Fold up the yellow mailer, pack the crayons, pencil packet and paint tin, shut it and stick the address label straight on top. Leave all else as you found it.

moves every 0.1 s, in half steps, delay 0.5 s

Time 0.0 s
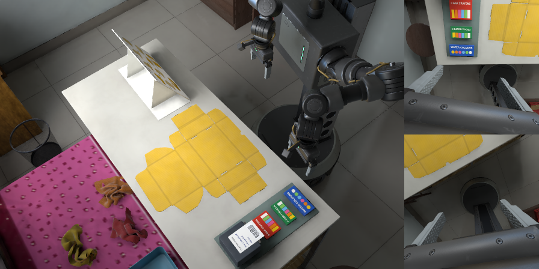C557 R537806523500600500460500592110e506725578 L564809413500600500460500592110e624724431

hold
R500498500 L500498500
R500492500e500492500 L500492500e500492500
R500482500e500482500 L500482500e500482500
R501474502e500474500 L500474500e500474500
R501468502e499468498 L501466502e500468500
R501460502e500460500 L501458502e500460500
R500452500e501454502 L500452500e501454502
R500446500e504450503 L500446500e500452504
R500446500e504452503 L500448500e500452504
R500454500e501456502 L501454502e501456502
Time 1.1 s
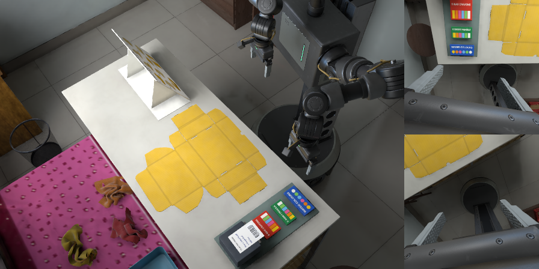C557 R537801524500600500460500592110e506721578 L564805413500600500460500592110e624720431

R500458500e500458500 L501458502e500458500
R500458500e500458500 L498458501e500458500
R500460500e500458500 L500460500e499458498
R499460503e500458500 L500458500e499458498
R499458503e497458499 L500458500e499458498
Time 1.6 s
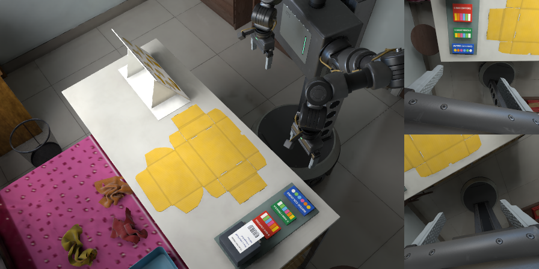C557 R537789523500600500460500592110e507709579 L564792413500600500460500592110e624708431

R500456500e500458500 L501456502e500456500
R500458500e500458500 L501458502e500458500
R500458500e500458500 L500458500e500458500
R500460500e499458498 L500460500e499458498
R500456500e500456500 L500456500e500456500
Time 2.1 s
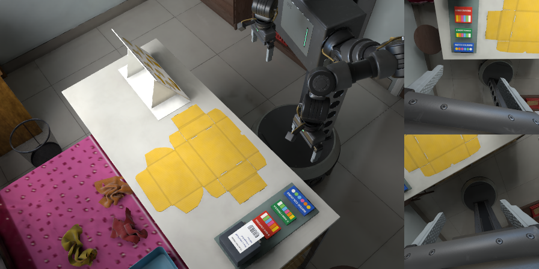C557 R537779523500600500460500592110e507700579 L564782413500600500460500592110e624699431

R500456500e500456500 L500456500e500456500
R501454502e500456500 L500454500e500456500
R501456502e500456500 L499456503e500456500
R500456500e500456500 L499456503e500456500
R500460500e500458500 L500458500e500458500
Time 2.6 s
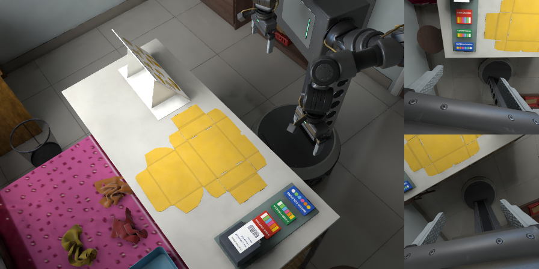C557 R537767523500600500460500592110e507686578 L564770413500600500460500592110e624685431

R500458500e500458500 L500456500e500458500
R500456500e500458500 L500456500e500458500
R500456500e500456500 L500456500e500456500
R501458502e500456500 L500458500e500456500
R501456502e500456500 L501456502e500456500
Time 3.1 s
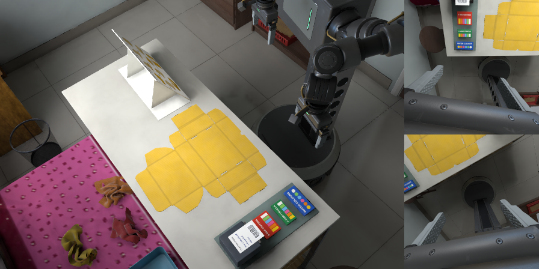C557 R537757523500600500460500592110e507677578 L564760413500600500460500592110e624676431

R500458500e500458500 L501458502e500458500
R500458500e500458500 L500458500e500458500
R498460501e498460501 L500460500e499460498
R500458500e498458501 L500458500e500458500
R500458500e499458498 L500458500e500458500
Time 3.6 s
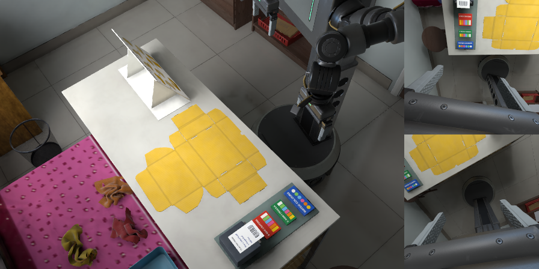C557 R537745523500600500460500592110e507664578 L564748413500600500460500592110e624663431

R501466502e496462497 L501466502e500462496
R501474502e496468496 L501474502e499468494
R500482500e496480497 L500482500e500478496
L499490498
hold
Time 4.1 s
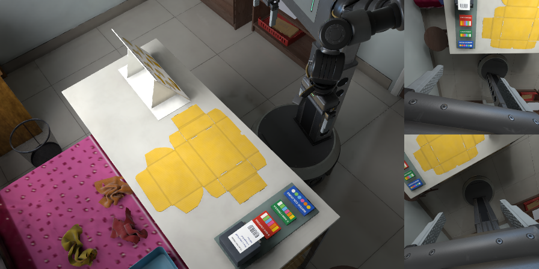C557 R537734523500600500460500592110e507653578 L564737413500600500460500592110e624652431

hold
hold
hold
B500500502
B500500512
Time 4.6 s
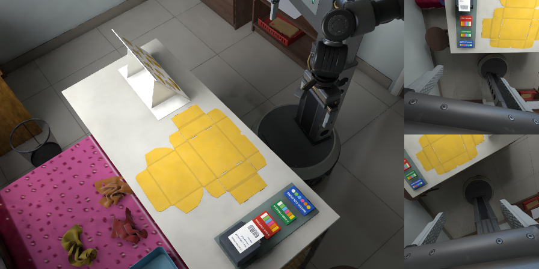C557 R537729523500600500460500592110e506649578 L564732413500600500460500592110e624648430

B500500528
L504500498 B500500544
B500500557
R507498496 L508500498 B500500565
B500500567
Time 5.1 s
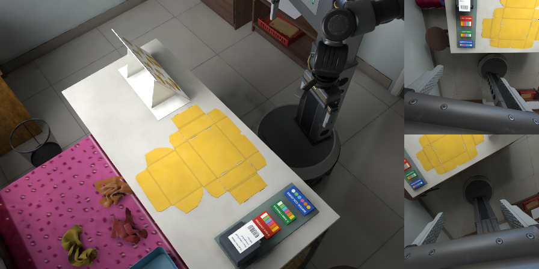C557 R538729523500600500459500591110e506649577 L566732412500600500459500591110e626648431

B501500564
B501500557
B500500544
R495500503 B500500528
L496498502
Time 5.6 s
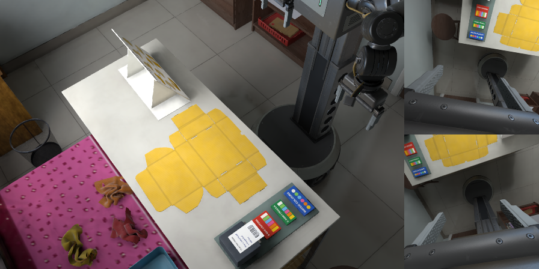C557 R549729509500600500441500581110e506649555 L600732407500600500441500580110e654648438

R495500503 L494498501 B509500491
B525499472
B540498457
L476506487 B546498451
L477506489 B545498452
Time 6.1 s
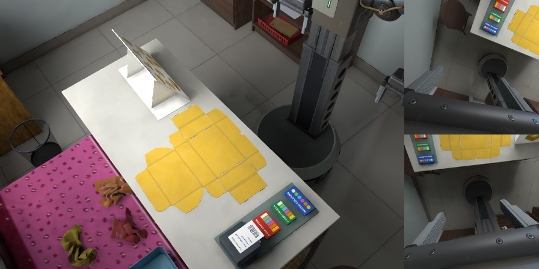C557 R557729502500600500430500571110e508649541 L622732408500600500430500571110e671648446

B536499462
B521499478
L526490516
L538492519
hold
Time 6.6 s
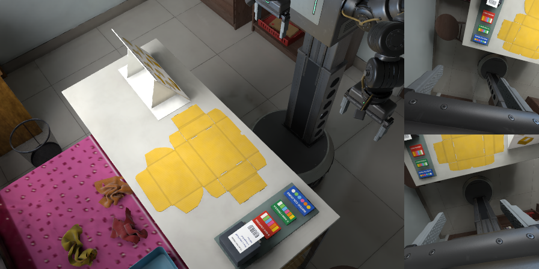C557 R531729496500600500441500581110e491649543 L582732394501600501441500581110e637648425

hold
hold
hold
hold
hold
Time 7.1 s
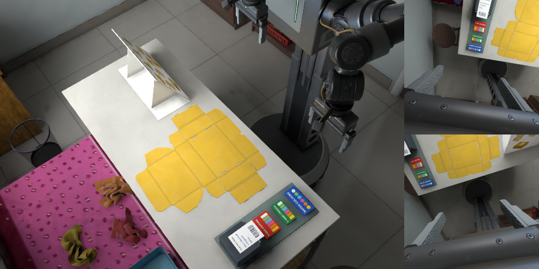C557 R525729496500600500445500583110e487648544 L571732391501600500444500583110e631648421

hold
hold
R516496510499546503500e508488507 L513512513501502506500 B500500500
R499500503500592500500e505492506 L495536512504504512500
R487504496501616497500 L481552507506504513500
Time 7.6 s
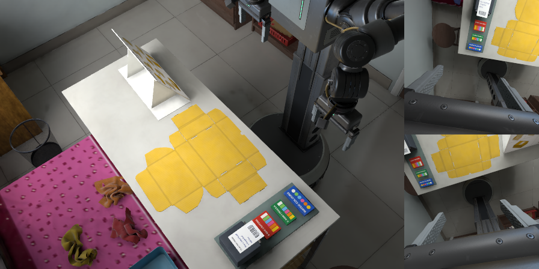C557 R523730495501600500445500583110e486649544 L570733391501600501444500583110e628648420

R487504493501616497500e502498504 L479552504506504513500
R496500496500616500500e506492504 L487548506505504515500
R506496504501616502500 L496542515505504515500
R512496505499616503500e500500500 L499540521504504516500
R504500504498616501500e504494504 L494540519504502516500
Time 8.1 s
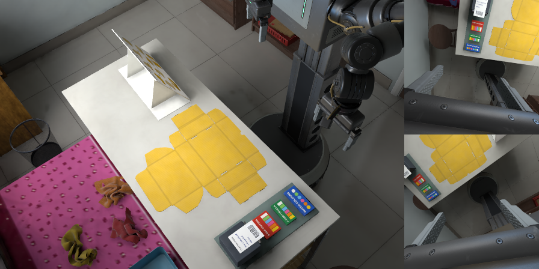C557 R527729497500600500493500600110e486648545 L572738394494600502446495584110e632653417

R496502502500616500500 L487544515504502516500
R495500498500618500500 L481544512505500515500
R496500497500618500500e503498501 L483546511505500515500
R499500498500618500500e504492504 L486544512504500516500
R504500503500616500500 L489542514502500517500
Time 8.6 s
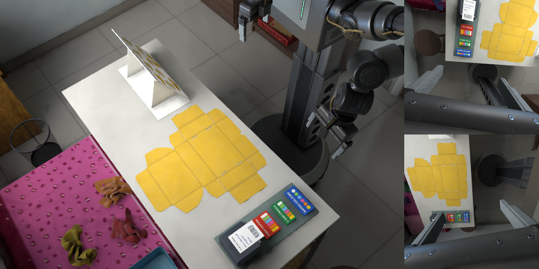C557 R527729497500600500582500557110e487647545 L570749397481598507450485585110e640665411

R500504500499608498460 L490540516501498515500
R476532483491582491460 L485542514503500514500
R448564463484550486460 L479542513502500513500
R433582455480532483500 L476544510501498511500
R433584460480530483460 L476542510501498511500
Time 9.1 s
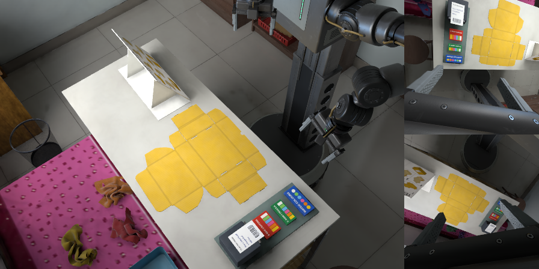C557 R526729496500600500591500458110e486647545 L565761400468594510453475585110e647680406

R440584470480532483460e426582522 L479540513499500512500
R448582477481532485460 L483538515498500510500
R451582482482534487460 L483538515498500510500
R447584488485536487463 L479540515498500510500
R443586493487536487500 L476540514497500508500
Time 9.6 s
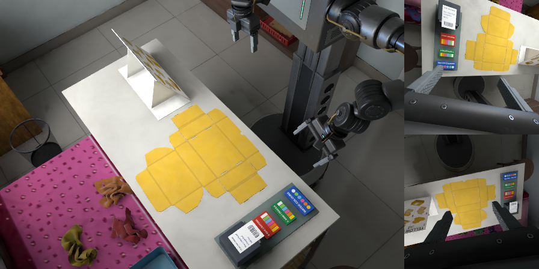C557 R515744488510599487558483421066e470664545 L561772403457590511456469584110e651695403

R442586496487536487500 L473540513499500507500
R443586502487536488500 L474536515497500508500
R445582507488538490500 L475534517497500508500
R448582513488538490500e472576547 L476534519496500506500
R451580513489538492500e476576550 L475534517496500506500
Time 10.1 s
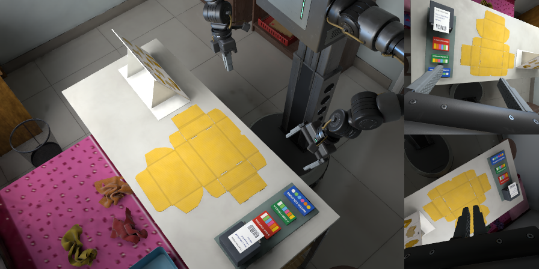C557 R501766483516594469529466410000e454686552 L556783406450586509459466585110e649703401

R449582514489538492500e479580553 L471534519496500506500
R449578514489538492500 L471532519496500506500
R451574513488538495500 L471532519496500506500
R457568513487538496500 L472530521496500506500
R464560509487538496500 L472530521496500506500e442508487
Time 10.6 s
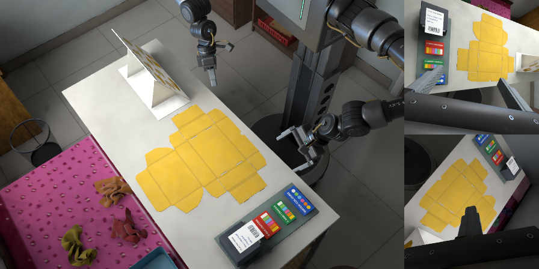C557 R489785484513589457498457410000e446704561 L550791410445583508460466585110e642701398

R468554507487538496500 L472530521496500506500e434508488
R470546504487536496500 L473530522496500506500e417498490
R470542504488536495500 L473528522497498504500e367470497
R471536501489536496500 L480518514497498504500e348458509
R474534502491536496500 Le394468513
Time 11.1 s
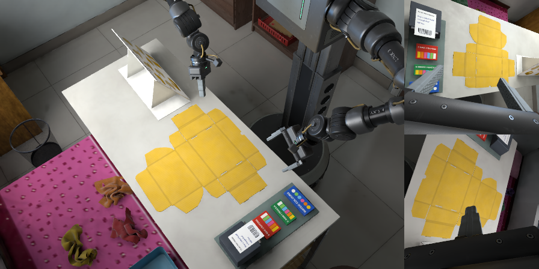C557 R475806488500583444462448423000e443728576 L541801415441580505462467587110e625701393

R482524504494526496500
hold
R504498498498502501500
R504498498 L502500499500500500500
hold
